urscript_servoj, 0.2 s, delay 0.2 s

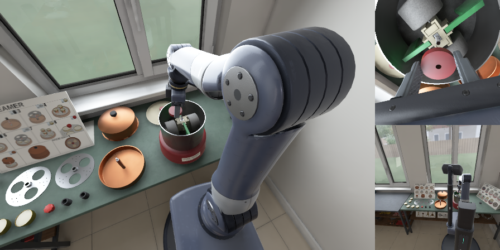R joints -8 14 92 6 71 -73, 437 77 269, 2 11 -99, -98 19 0, 53. Torso joints 421. Base. Camera 13 136 719, 59 -15 -79, -24 -97 0
servoj([-0.1389, 0.2524, 1.6104, 0.1094, 1.2448, -1.2718])
rq_move(132)
set_torso([0.421])
set_base([0.000, 0.000, 0.0000])

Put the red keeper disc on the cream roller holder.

servoj([-0.0807, 0.2329, 1.6900, 0.1135, 1.1913, -1.3368])
rq_move(156)
